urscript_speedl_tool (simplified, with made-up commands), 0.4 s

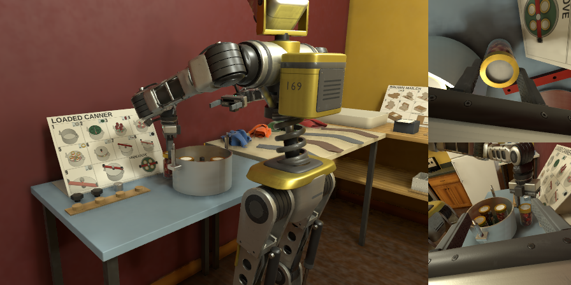R 35 195 1425, -59 13 -80, -81 0 59, 100. L -179 366 1282, 0 100 0, -23 0 97, 59. Base. Camera 469, 0 24 97, 100 0 0

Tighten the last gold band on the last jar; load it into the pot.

right: speedl(in_tool([0.000, 0.000, 0.000, 0.00, 0.00, 0.00]), a=5)
right: rq_move(22)
left: speedl(in_tool([-0.002, -0.001, 0.000, 0.00, -0.01, 2.16]), a=5)
left: rq_move(142)
set_base([0.000, 0.000, 0.000])
